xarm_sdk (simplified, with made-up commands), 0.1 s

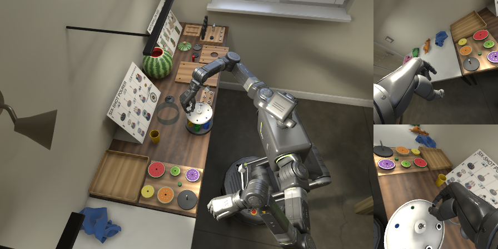R 477 -258 168, -8 19 -98, 93 37 -1, 4, tips 20 33 124, 16 58 125, 7 45 63, -10 43 55, -22 42 50. L 435 350 319, 0 0 -100, -100 0 0, 33, tips 15 -13 125, 15 -80 126, 6 -43 74, -10 -41 66, -22 -39 59. Base. Camera 567 596 1314, -5 -55 -83, -99 13 -3
right.set_servo_cartesian([476.8, -258.4, 168.2, -179.5, -12.0, 111.5])
right.set_gripper_position(34)
right.move_thumb(19.5, 32.6, 123.9)
right.move_index(15.7, 58.0, 125.2)
right.move_middle(6.8, 45.0, 62.8)
right.move_ring(-10.2, 43.3, 55.4)
right.move_little(-22.0, 41.8, 50.4)
left.set_servo_cartesian([434.9, 350.0, 319.1, -179.8, 0.0, -90.2])
left.set_gripper_position(295)
left.move_thumb(14.7, -13.4, 124.6)
left.move_index(15.1, -80.0, 125.9)
left.move_middle(6.0, -43.5, 74.3)
left.move_ring(-10.0, -40.7, 65.7)
left.move_little(-21.7, -39.3, 59.2)
base.move(0.0, 0.0, 0.0)

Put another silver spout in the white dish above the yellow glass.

right.set_servo_cartesian([476.6, -259.0, 164.2, -179.8, -12.0, 111.5])
right.set_gripper_position(0)
right.move_thumb(18.3, 50.7, 117.9)
right.move_index(18.7, 39.6, 117.3)
right.move_middle(6.7, 44.6, 63.1)
right.move_ring(-10.5, 42.8, 55.7)
right.move_little(-21.6, 41.8, 50.3)
left.set_servo_cartesian([434.4, 349.7, 319.4, -179.8, 0.0, -90.2])
left.set_gripper_position(297)
left.move_thumb(14.5, -13.5, 124.6)
left.move_index(15.2, -79.5, 125.9)
left.move_middle(6.1, -43.5, 74.4)
left.move_ring(-10.0, -40.4, 65.1)
left.move_little(-21.4, -39.4, 59.3)
base.move(-0.1, -0.1, 0.0)
